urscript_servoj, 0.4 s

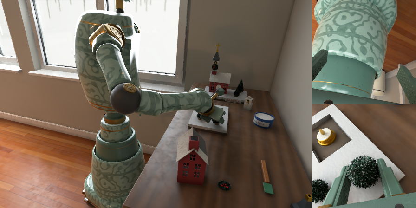R joints 47 59 -60 102 -113 38 -26, 534 -227 895, 51 55 -66, 73 -68 -1, 41. L joints -42 17 14 93 -136 78 -149, 45 292 626, -1 -58 -82, 100 0 -1, 110. Torso joints 339. Base. Camera 318 -1034 1323, -6 91 -41, 100 8 1
servoj([0.8197, 1.0357, -1.0471, 1.7840, -1.9783, 0.6692, -0.4466]) # right
rq_move(160) # right
servoj([-0.7401, 0.3053, 0.2395, 1.6237, -2.3657, 1.3583, -2.5983]) # left
rq_move(0) # left
set_torso([0.339])
set_base([0.000, 0.000, 0.0000])

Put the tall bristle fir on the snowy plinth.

servoj([0.9537, 0.9712, -1.1272, 1.7512, -2.1265, 0.9230, -0.3920]) # right
rq_move(167) # right
set_base([0.000, 0.000, -0.0002])
